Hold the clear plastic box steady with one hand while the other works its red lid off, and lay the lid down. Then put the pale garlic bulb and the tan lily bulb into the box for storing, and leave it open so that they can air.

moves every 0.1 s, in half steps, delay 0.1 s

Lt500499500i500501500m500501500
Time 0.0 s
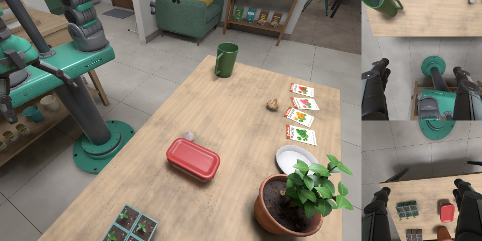C549 R418571333500600500555500584126t500425646i512574647m488574647e370479368 L488554448500600500445500416126t500575645i512426647m488426647e433467474

R511510502499510497500t500506500i500494500m500494500 L503506486t500497501i500502501m500502501
R529522503497524494500t500511500i500489500m500489500 L508512463499500497500t500490504i500508503m500508503
R548536505495544485500t500512504i500491503m500491503 L513522434498500496500t500496501i500503501m500503501
R562546508492562477500t500499499i500501499m500501499 L515532405495498493500t500491503i500507502m500507502
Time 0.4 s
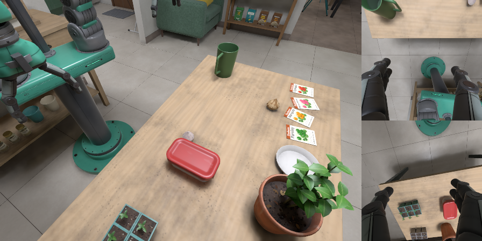C549 R422574333503600498565499576115t500433646i512565647m488565647e372480368 L489555443501600500445500416122t500569648i512430648m488430648e434468471

R569548508494574471500t500499499i500499499m500499499 L519538386494498490500t500486503i500511503m500511503
R569546505497580468500i500499499m500499499 L518540376493498489500t500506497i500496498m500496498
R562544505501580466500t500503500i500499500m500499500 L522544374493498489500
R560542504503578463500t500520502i500485502m500485502 L522544374491498488500
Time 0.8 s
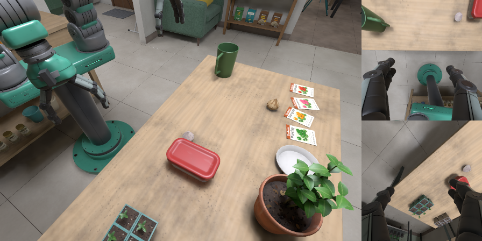C549 R437584335519598489594485532113t500434646i512564647m488564647e378485374 L494563418507600496446501416114t500566648i512434649m488434649e437474456

R559540506507576460500t500501499i500499499m500499499 L520542373489500487500
R556540507509576459500t500510501i500493501m500493501 L521542371490498485500t500501500
R554538506513574457500t500492498i500506498m500506498 L520542373490498485500
R553540505517572454500i500505499m500505499 L522544374490498485500
